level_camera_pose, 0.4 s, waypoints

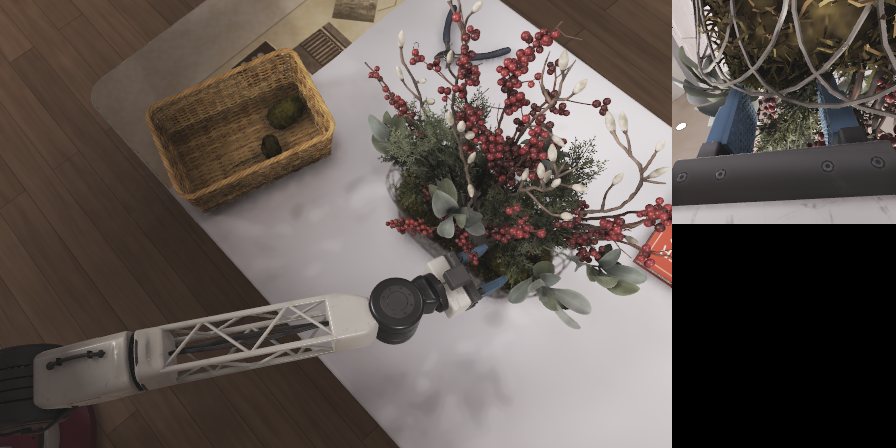R 219 944 246, 89 12 43, -44 5 90, 54. Camera 1124, -5 94 33, 100 5 0
R555736311589512543456505590054

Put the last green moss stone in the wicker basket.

R555736309587509548451506587040
